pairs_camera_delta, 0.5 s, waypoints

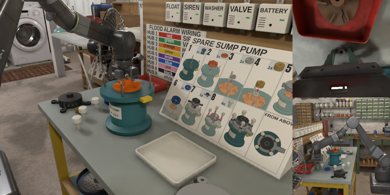R -87 -16 975, 1 91 41, 77 26 -58, 40. Base. Camera 396, -1 -91 -41

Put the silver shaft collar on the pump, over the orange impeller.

position x=+1 y=-10 z=-3 grip=-40 | base forward=+0 left=+0 turn_left=+0.0
